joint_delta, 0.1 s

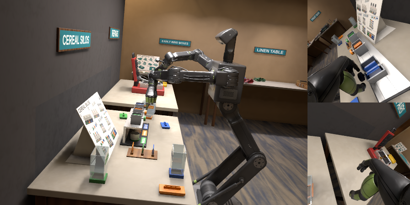R joints 126 64 -124 113 -113 88 -84, 474 -386 282, -1 0 -100, 64 -77 -1, 68, tips 15 5 124, 23 88 125, 6 88 125, -10 41 66, -22 39 60. L joints 86 -4 -99 62 75 -111 156, 513 16 155, 4 -4 -100, 1 -100 4, 24, tips 15 -19 124, 15 -74 125, 6 -43 74, -10 -41 64, -22 -39 59. Torso joints 427. Base. Camera 409 1847 605, 3 -97 -22, -99 -6 10

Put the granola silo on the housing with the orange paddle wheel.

R423379512456532545697499t500500500i500500500m500500500r500500500l500500499 L510507510510506491501499t500500500i500500500m500500500r500500502l500500500 B500500500
